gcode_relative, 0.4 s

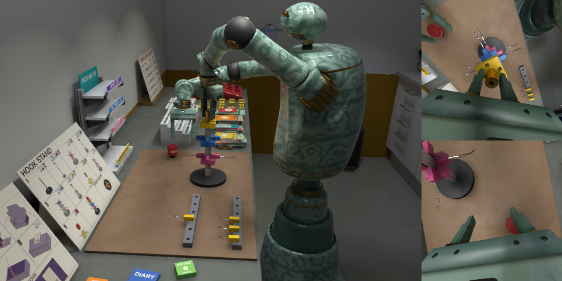R 540 -124 933, 0 43 -90, 100 1 0, 77. L 416 36 1087, 0 0 -100, -76 65 0, 33. Base. Camera 327 1412 1549, 5 -92 -38, -100 -6 0

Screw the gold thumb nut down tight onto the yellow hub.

T2 G91 G1 X0.7 Y0.0 Z0.4 A0.0 B0.0 C0.3 S18.3
